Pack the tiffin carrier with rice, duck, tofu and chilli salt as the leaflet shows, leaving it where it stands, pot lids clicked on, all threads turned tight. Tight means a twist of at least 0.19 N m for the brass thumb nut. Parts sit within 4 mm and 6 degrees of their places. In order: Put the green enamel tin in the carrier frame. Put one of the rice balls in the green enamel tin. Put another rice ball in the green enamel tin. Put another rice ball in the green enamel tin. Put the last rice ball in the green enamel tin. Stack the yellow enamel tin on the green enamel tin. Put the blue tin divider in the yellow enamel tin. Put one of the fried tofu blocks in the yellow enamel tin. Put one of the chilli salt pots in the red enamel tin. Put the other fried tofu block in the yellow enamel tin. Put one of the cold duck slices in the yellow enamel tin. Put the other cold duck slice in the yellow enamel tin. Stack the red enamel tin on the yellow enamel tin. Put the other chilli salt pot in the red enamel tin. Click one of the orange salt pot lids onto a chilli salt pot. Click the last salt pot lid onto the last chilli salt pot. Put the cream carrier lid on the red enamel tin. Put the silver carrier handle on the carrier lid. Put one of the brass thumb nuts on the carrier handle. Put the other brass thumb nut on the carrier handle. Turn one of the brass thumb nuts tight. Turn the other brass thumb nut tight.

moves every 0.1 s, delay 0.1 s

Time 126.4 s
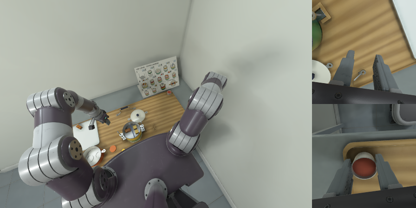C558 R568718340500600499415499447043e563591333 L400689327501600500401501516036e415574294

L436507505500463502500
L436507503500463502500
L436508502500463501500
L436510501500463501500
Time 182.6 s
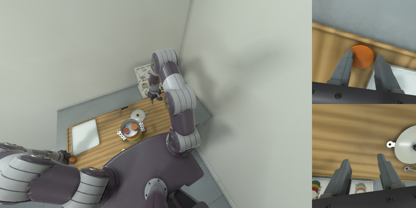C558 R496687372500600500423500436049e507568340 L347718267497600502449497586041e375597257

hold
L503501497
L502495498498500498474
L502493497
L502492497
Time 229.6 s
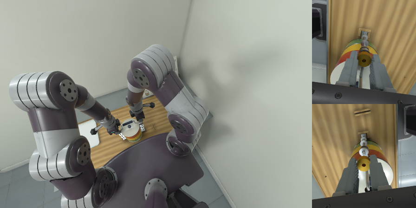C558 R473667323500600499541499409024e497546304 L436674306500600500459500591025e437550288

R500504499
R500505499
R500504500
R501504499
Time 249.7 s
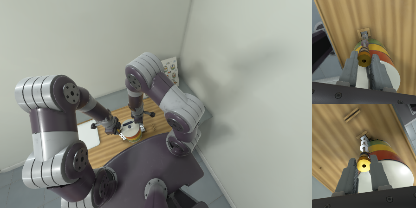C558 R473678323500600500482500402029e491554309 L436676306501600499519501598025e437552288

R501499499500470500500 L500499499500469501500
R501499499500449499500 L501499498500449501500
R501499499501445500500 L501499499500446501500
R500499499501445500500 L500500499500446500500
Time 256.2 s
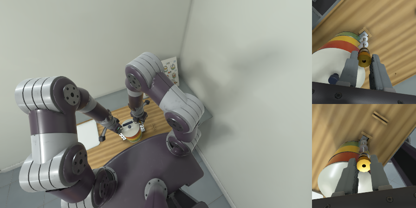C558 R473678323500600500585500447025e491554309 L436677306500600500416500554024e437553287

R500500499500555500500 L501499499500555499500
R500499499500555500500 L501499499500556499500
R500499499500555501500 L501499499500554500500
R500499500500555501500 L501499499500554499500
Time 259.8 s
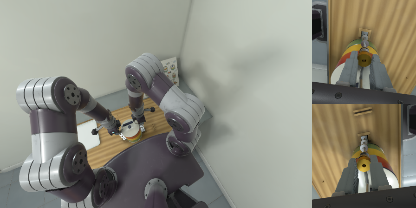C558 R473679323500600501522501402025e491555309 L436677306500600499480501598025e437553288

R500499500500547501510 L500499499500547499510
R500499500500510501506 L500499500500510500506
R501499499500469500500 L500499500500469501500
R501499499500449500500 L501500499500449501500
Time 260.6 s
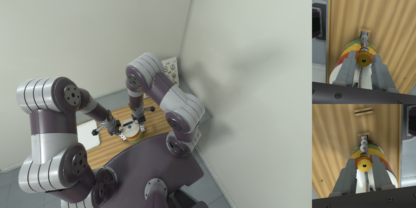C558 R473678323500600500561500420031e491555309 L436677306500600500441500581031e437553287

R501499499500450500500 L500499499500449500500
R501499499500468500500 L501499499500469500500
R500499499500488500500 L501499499500489500500
hold
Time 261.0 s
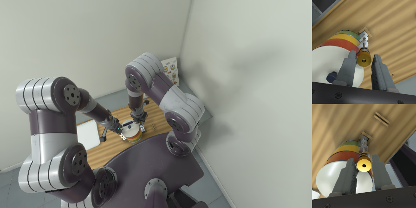C558 R473679323500600500594500467031e491554309 L436677306500600500406500535031e437553287

hold
R501500499500523500484 L500500499500522500485
R501500499500545500500 L500500499500544500500
R501500499500554500500 L501499499500554500500
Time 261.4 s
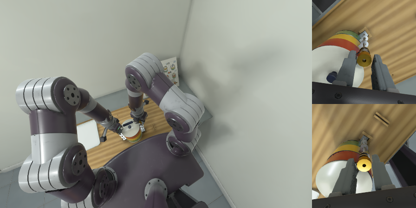C558 R473679323500600500585500447025e491555309 L436677306500600500416500554024e437553287

R501500499500554500500 L501499499500554500500
R500500499500554501500 L501499499500554500500
R500500499500555501500 L501499500500554499500
R500500499500555500500 L501499500500554499500
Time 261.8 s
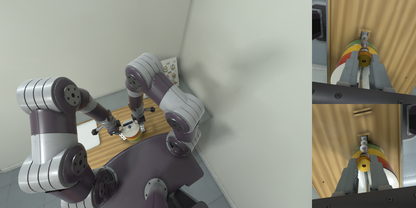C558 R473679323500600500521500402025e491555309 L436677306500600500480500598024e437553287

R500500500500547500510 L501499500501547500510
R500500500500509501506 L501499500501509500507
R500500500500470501500 L501499499500469500500
R500500500500449500500 L500500499500449500500
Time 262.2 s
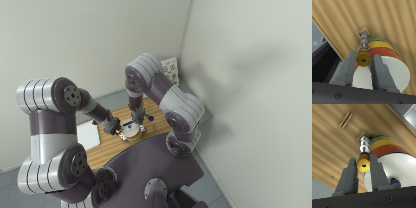C558 R473679323500600500484500401025e491555309 L436677306501600500516500599031e437553287

R500500500500445500500 L500500499500446500500
R501499499501445500500 L500499499500446500500
R501499499501446500500 L500499499500446501500
R501499499501446500500 L501499499499446501500
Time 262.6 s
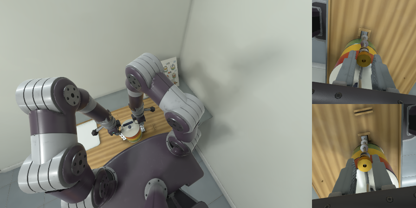C558 R474679323500600500560501420031e491555309 L436677306500600501440500580031e438553287

R500499499501453500484 L501499499499453500485
R500499499500490500500 L500500499500490500500
R501499499500531500500 L500500499501531500500
R501499499500551500500 L501500499500551500500
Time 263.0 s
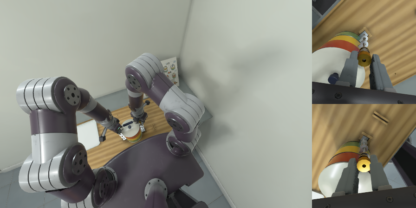C558 R473679323499600500585501447025e491555309 L436677306500600500415500553025e437553287

R500499499500555500500 L500500499500555500500
R500499499500554500500 L500500499500555499500
R500499499499554501500 L500499499500554499500
R500499499499554501500 L500499499501554500500
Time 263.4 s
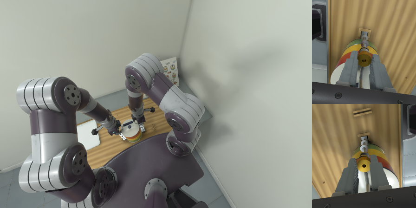C558 R473679323500600501521501402025e491555309 L436677306501600500479500598025e437553287

R500499500500547500510 L500499500501547500510
R500499500500510500506 L500499500501510500506
R500499499500470500500 L500500499500470500500
R501500499500450500500 L501500499500450501500
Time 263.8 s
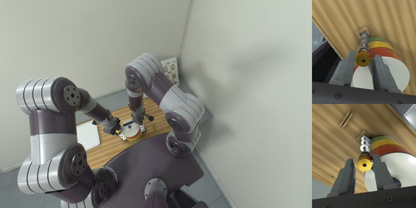C558 R473679323500600500484500401031e491555309 L436677306501600500516500599031e437553287

R501500499500445500500 L501499499500445501500
R501499499500445500500 L501499499500445500500
R501499499501446500500 L500499499500446500500
R500499499501446500500 L500499499500446500500
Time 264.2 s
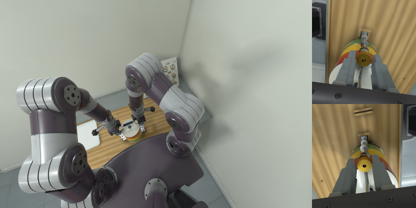C558 R473679323500600500560500420031e491555309 L436677306500600500440500580031e437553287

R500499499501453500484 L500499499500453500485
R500499499500491500500 L501500499500490500500
R501499499500531500500 L501500499500531500500
R501499499500551500500 L501500499500551500500
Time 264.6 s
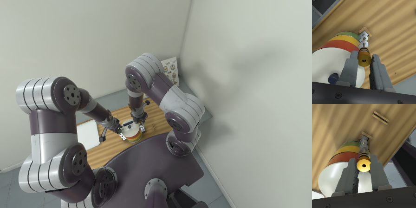C558 R473679323500600500584500446025e491555309 L436677306500600501415500553025e437553287

R501500499500554500500 L501500499500555500500
R500500499500554500500 L501500499500555500500
R500500499500552501500 L500499499500552500500
R500499499500496500500 L500499499500495500500
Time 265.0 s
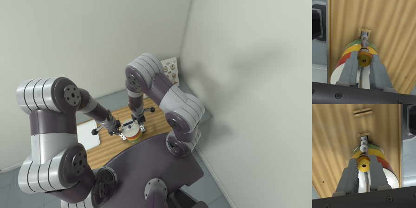C558 R473679323500600501523501403024e491555309 L436677306500600500479500598025e437553287

R501499500
hold
hold
hold
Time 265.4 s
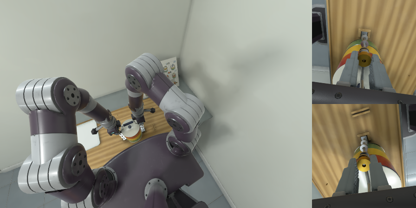C558 R473679323500600500534500406024e491555309 L436677306500600500466500594024e437553287

R501499499500505500500
R501499499500510500500
R501499499500508500500
hold
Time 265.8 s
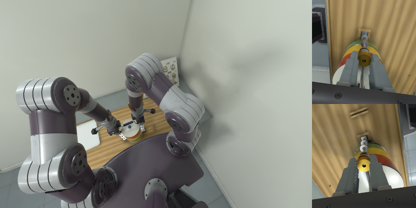C558 R473679323500600500527500404024e491555309 L436677306500600500466500594024e437553287

hold
L501499500500521500500
L501499500501541500500
L501499500501549500500
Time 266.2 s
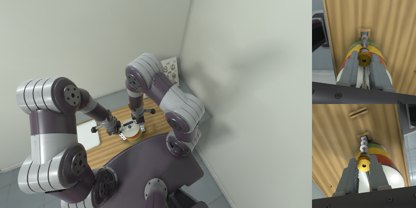C558 R474679323500600500527500404024e491555309 L436677306500600500494500600024e438553287

L501499500501542500510
L501499500501507500507
L501500499500471500500
L500500499500464500500
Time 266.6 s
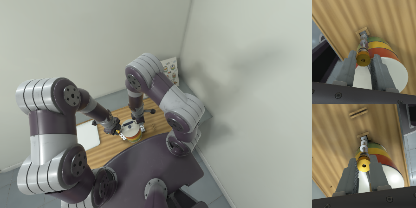C558 R474679323500600500526500404024e491555309 L436677306500600500508500600031e438553287

L500499499500474500500
L501499499500480500500
L501499499500482500500
L500499499500483500500
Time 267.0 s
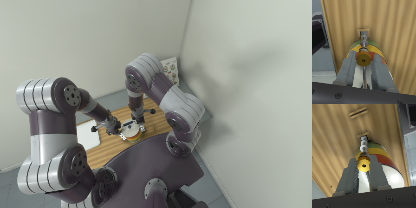C558 R474679323500600500526500404024e491555309 L436677306500600501474500597031e437553287

L500499499500480500500
L501500499499467501500
L501500499499454501500
L501499499500448500500
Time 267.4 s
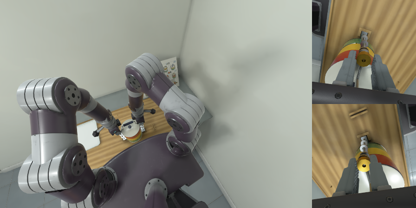C558 R474679323500600500526500403024e491555309 L436677306500600500433500574031e438554287

L500499498500453500485
L500499498500490500500
L501499499500530500500
L501499499500551500500
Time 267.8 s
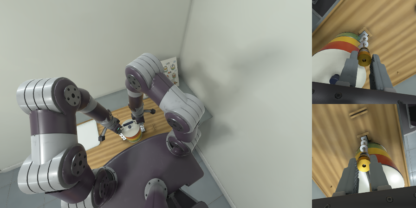C558 R474679323500600500526500403024e491555309 L436677306500600500421500561025e438553287

L500499499501555500500
L500499499501555499500
R500499499500501500500 L500499499500554500500
L500499500501554500500
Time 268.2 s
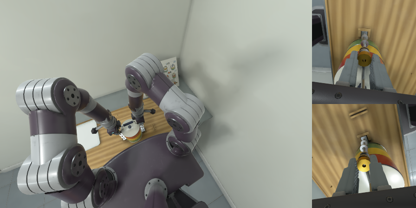C558 R474679323500600500526500403024e491555309 L436677306500600500490500599025e437553287

L500499500501550500510
L500499500501525500506
L501499500500498500500
L501500499500484500500
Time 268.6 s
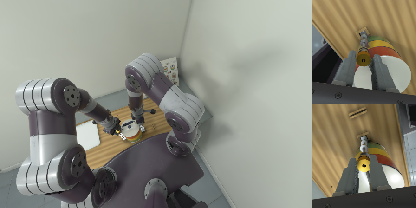C558 R474679323500600500525500403024e491555309 L436677306501600500527499596031e437553287

L500500499500482500500
L500499499500482500500
L501499499500480500500
L501499499500467501500
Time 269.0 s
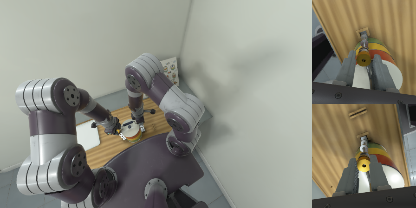C558 R473679323500600500526500403024e491555309 L436677306501600501500499600031e437553287

L500499499499454501500
L500499499499447500500
L500500499500445500500
L501500499500446501500
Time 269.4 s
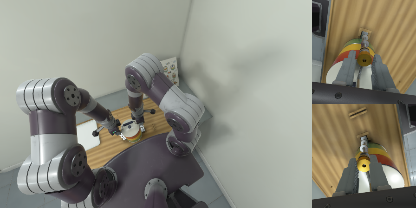C558 R473679323500600500526500403024e491555309 L436677306500600500432500574031e437553287

L501499499500454501484
L500499499500490500500
L501499499500530499500
L501499500500551499500
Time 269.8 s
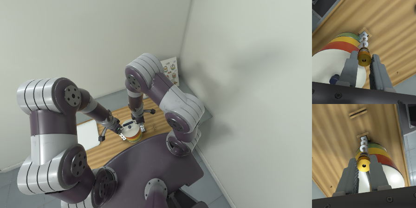C558 R473679323500600500526500403024e491555309 L436677306500600500421500562024e438553287

L500499500500554500500
L500499500501555500500
L500499500501552499500
L500499500501540500500
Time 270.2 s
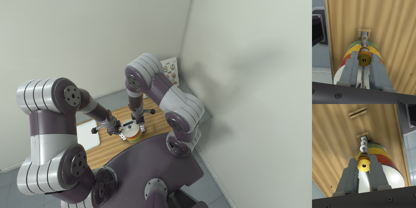C558 R473679323500600500525500403024e491555309 L436677306501600500488500599024e437554287

L500499500501527500500
L501499500500488500500
hold
hold
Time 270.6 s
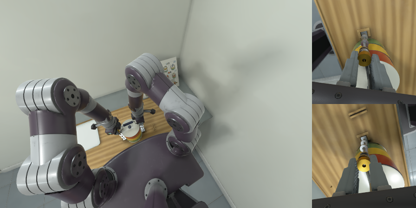C558 R474679323500600500526500403024e491555309 L436677306500600500491500600024e437553287

hold
hold
L500499500500505500500
L500499500500510500500
L501499500500508500500
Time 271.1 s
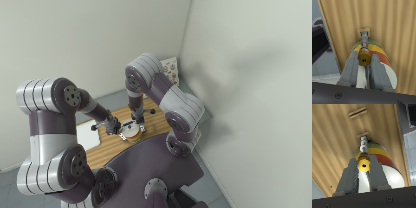C558 R473679323500600500525500403024e491555309 L436677306501600500494500600024e437554287

hold
hold
R500499500500500500513 L501499500500501500513
hold
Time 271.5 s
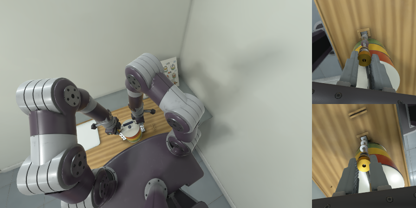C558 R474679323500600500525500403024e491555309 L436677306500600500499500600023e437554287

R501500499
hold
R501498498 L500498498
R501491498 L500492498
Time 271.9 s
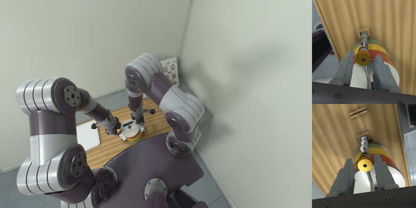C558 R473679323500600500525500403037e491555309 L436677306501600500500500600037e437553286

R502484499 L500484498
R506475502 L495474496
R514468505 L488468493
R526467511 L475468487
